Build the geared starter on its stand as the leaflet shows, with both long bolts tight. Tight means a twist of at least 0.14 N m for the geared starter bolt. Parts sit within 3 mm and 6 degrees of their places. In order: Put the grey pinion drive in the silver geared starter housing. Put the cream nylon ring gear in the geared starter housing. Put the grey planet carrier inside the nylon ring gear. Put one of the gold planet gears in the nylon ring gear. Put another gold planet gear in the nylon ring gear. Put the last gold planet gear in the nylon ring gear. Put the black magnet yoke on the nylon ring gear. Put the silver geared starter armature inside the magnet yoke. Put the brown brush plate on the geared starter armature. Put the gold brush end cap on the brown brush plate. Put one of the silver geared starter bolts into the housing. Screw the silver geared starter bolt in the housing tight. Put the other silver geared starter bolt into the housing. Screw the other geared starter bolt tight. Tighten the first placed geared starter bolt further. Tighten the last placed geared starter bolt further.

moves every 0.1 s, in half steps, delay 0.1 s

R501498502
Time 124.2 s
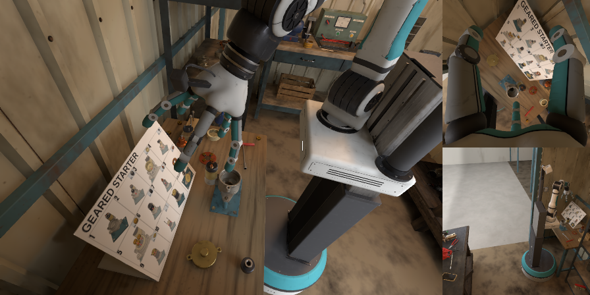C544 R491570329458590489515519597158t500410647i585472647m553573647r447573647l415472647e599484389

R501494502
R503480503e500482500
R503464503e500464500
R503450501e500456500
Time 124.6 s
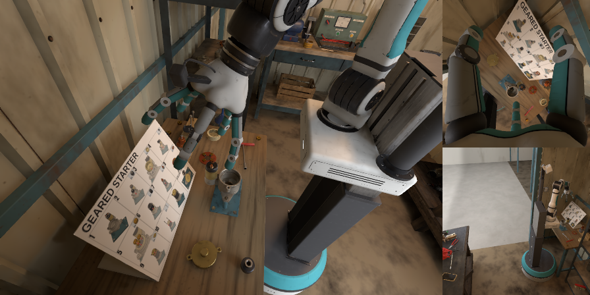C544 R491566329458590489515519597158t500410647i585472647m553573647r447573647l415472647e600480389

R501448502e500458500
R501450502e500458500
R502454504e500458500
R503456503e499458498
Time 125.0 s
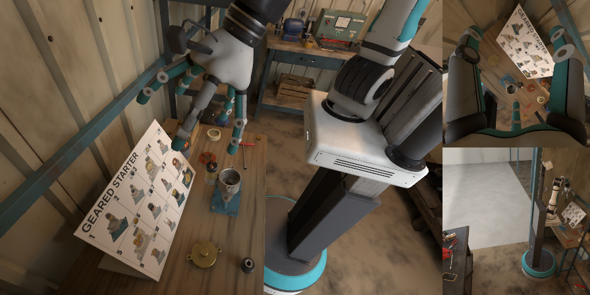C544 R491556329458590490515518597158t500410647i585472647m553573647r447573647l415472647e600473389

R503462501e497458499
R501474502e494462496
hold
hold
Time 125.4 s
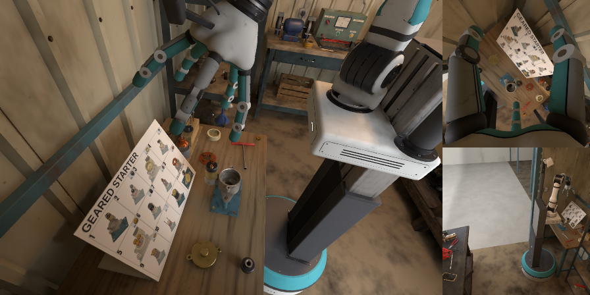C544 R491550329458590490515518597158t500410647i585472647m553573647r447573647l415472647e599464389

hold
hold
hold
R508510499488498503500t500502500i498501500m499498500r501498500l502501500
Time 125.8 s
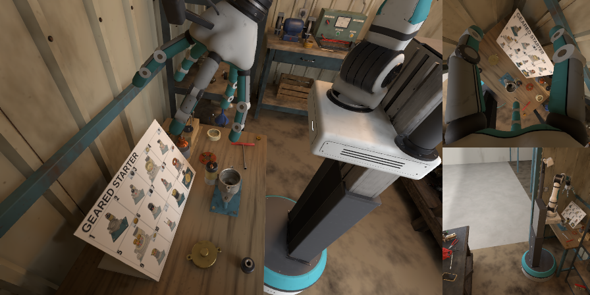C544 R491550329458590490515518597158t500410647i585472647m553573647r447573647l415472647e599464389

R514524497479496506500t500506500i494502500m497495500r503495500l506502500
R519538494474494511500t500509500i492503500m495493500r505493500l508503500
R526550489472494516500t500510500i491503500m494492500r506492500l509503500
R533568485478496515500t500509500i491503500m494492500r506492500l509503500
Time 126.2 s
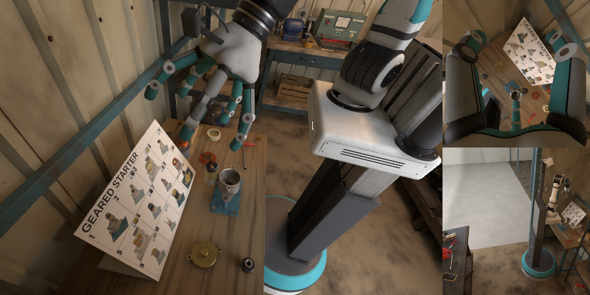C544 R494556327454585475511534594148t500418647i578475647m548566647r452566647l422475647e602463391

R538582482485498510500t500507500i490503500m494492500r506492500l510503500
R540590477489498505500t500505500i490503500m494491500r506491500l510503500
R540594475493498499500t500505500i490503500m493491500r506491500l510503500
R540594477494498496500t500506500i490503500m493491500r507491500l510503500
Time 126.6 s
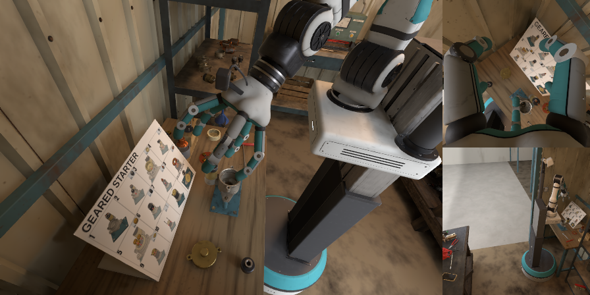C544 R501574322449579465507544590124t500427647i566479647m541556647r459556647l434479647e602463390

R542594476496496495500t500507500i490503500m494491500r507491500l510503500
R544592476496496495500t500508500i489504500m494491500r507491500l511503500
R543592474494498496500t500509500i489504500m493491500r507491500l511504500
R543594474494498496500t500509500i489504500m493491500r507491500l511504500
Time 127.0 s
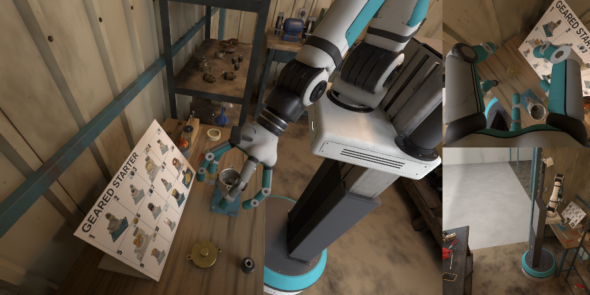C544 R510595316452579462507546588101t500436647i554483647m533545647r467545647l446482647e591466382

R541594474494496496500t500509500i489503500m493491500r507491500l511504500
R541592474496496495500t500508500i489503500m493491500r507491500l511504500
R540590477496496495500t500509500i489503500m493490500r507490500l511504500
R534576482496498495500t500510500i489504500m493490500r507490500l511503500
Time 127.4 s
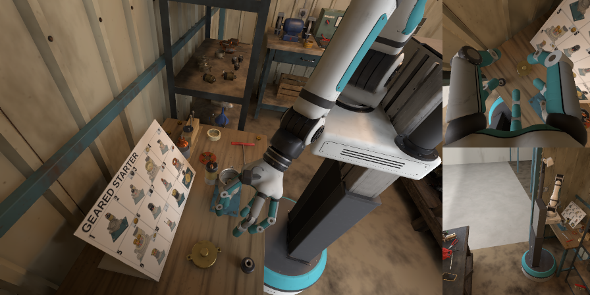C544 R518616310455579459506549587075t500447647i541487647m525534647r475534647l459487647e579472368

R527556487496498495500t500511500i489504500m493490500r507490500l511503500
R517528493t500511499i489504499m496495499r504495499l511503499
R506508500t500511499i494502499m496495499r504495499l506502499
Rt500511500i495501500m497496500r503496500l505502500
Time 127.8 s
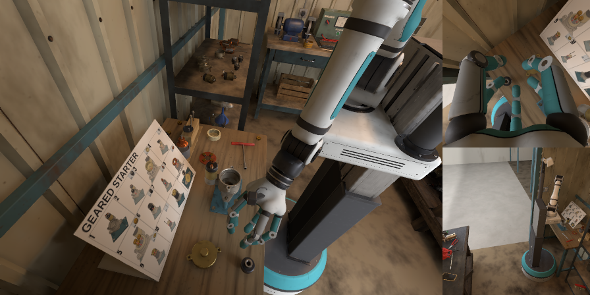C544 R523626307458579456507551586050t500461647i528491647m518525647r482525647l472491647e572480358

Rt500511500m498497500r502497500
Rt500506498i488504496m493491496r507491496l512504496
Rt500501500i499501500m499499500r500499500l501500500
Rt500502500
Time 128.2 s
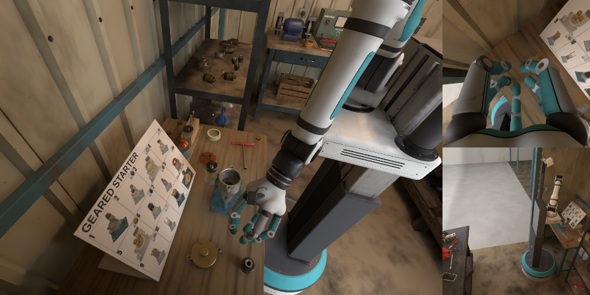C544 R523626307458579456507551586032t500472646i520493645m513518645r487518645l480493645e572480358

R502496504t500508497i493502496m495493496r505493496l507502496
Rt500500501i503499501m501502501r499502501l497499501
Rt500500501i500500499m500499500r501500500l500500499
Rt500497502i506498502m504505502r496505502l494498502
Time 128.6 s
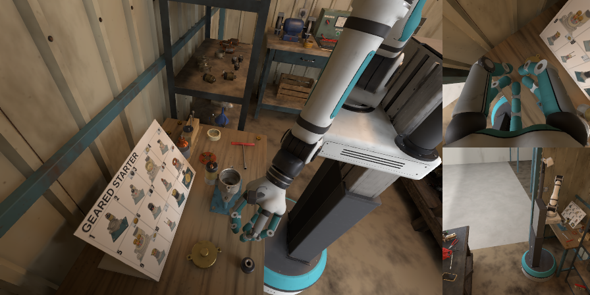C544 R523626308458579456507551586029t500475646i520493645m512517645r488517645l480493645e572479358

hold
R506508498503500497500r498502501
R510524494509500490500
R515540490517500482500
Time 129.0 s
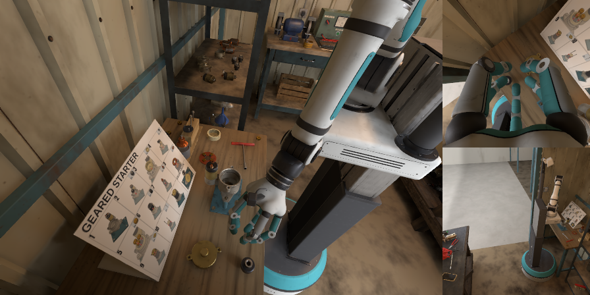C544 R524628307459581458508549587035t500474647i524492646m515521646r485521646l476492646e572480358

R520552490521498476500
R523558486524498475500
R521560487524500475500
R521560487524500475500
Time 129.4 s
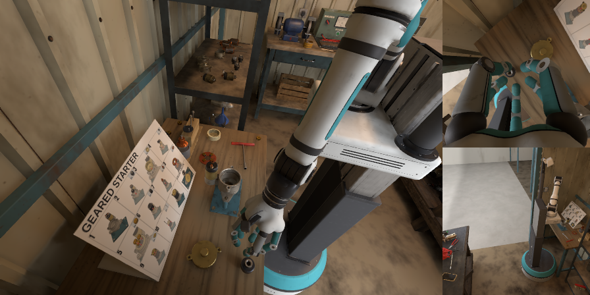C544 R528640304475592472514533593036t500474647i524492646m515521646r485521647l476492646e569485351

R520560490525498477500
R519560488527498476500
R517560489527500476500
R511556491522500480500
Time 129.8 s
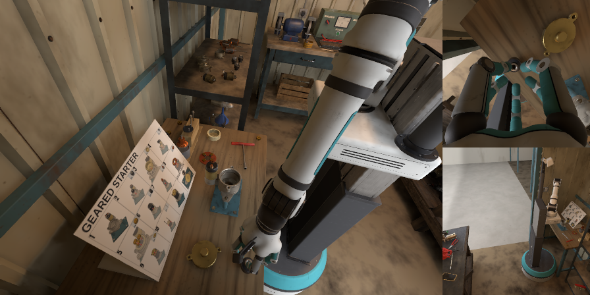C544 R532654302492599491517511598036t500474647i524492646m515521646r485521647l476492646e564496341

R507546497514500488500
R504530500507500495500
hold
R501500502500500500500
